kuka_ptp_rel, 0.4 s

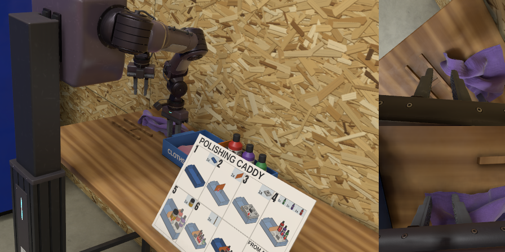R joints 77 -9 -125 54 -56 8 -22, 493 45 14, 0 0 -100, -2 100 0, 34. L joints 91 48 -112 99 -70 -7 5, 478 255 137, 5 5 -100, 71 -70 0, 30. Torso joints 878. Base. Camera -740 -1331 846, 64 66 -39, 74 -66 8

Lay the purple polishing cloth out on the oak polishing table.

R: PTP_REL {A1 -0.05, A2 -0.18, A3 -0.06, A4 -0.25, A5 -0.09, A6 0.03, A7 -0.03}
R: GRIP(27.0)
L: PTP_REL {A1 0.00, A2 -0.05, A3 0.00, A4 -0.12, A5 -0.01, A6 0.06, A7 -0.06}
